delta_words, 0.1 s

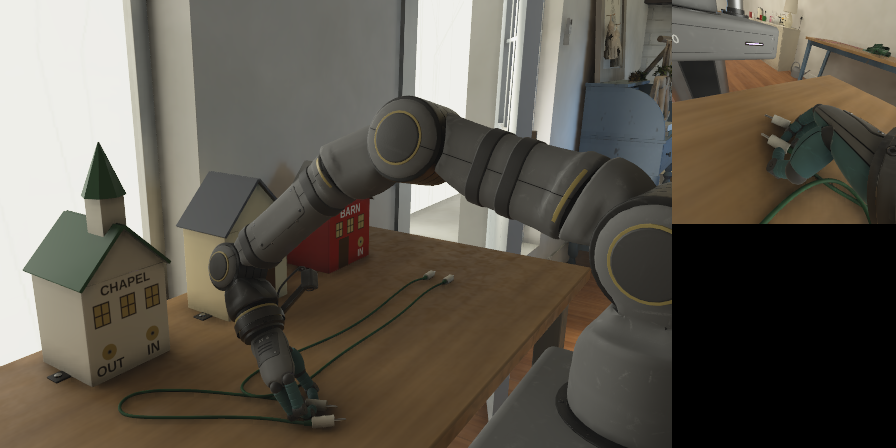R -24 423 651, 55 83 -4, -7 0 -100, 4, tips 15 26 90, 15 48 91, 6 37 62. Base. Camera 1181, 0 27 96, 100 0 0

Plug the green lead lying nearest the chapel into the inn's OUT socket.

R down 2 away 1 tipaway 0 close 4t503524485i505480484m500500497 B500500500
